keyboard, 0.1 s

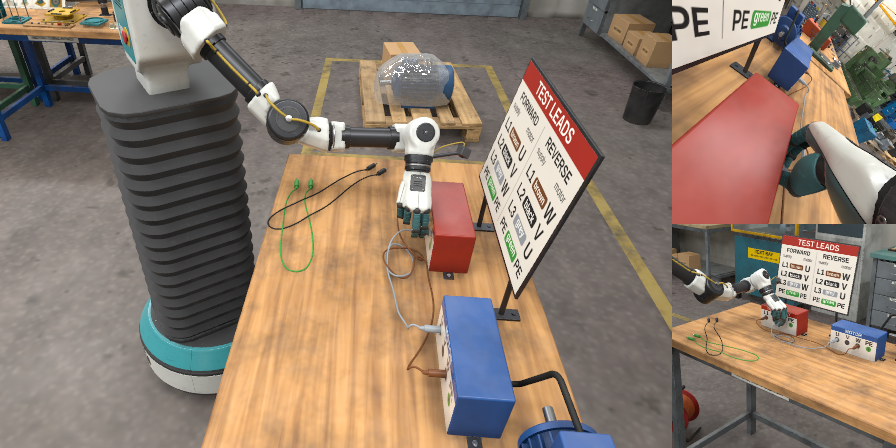R 211 725 931, 1 100 0, -13 0 -99, 7, tips 12 36 124, 25 59 126, 6 57 126, -10 42 56, -22 41 51. Base. Camera 780, 1 61 79, 100 -2 0

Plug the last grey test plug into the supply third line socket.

> w1 x7
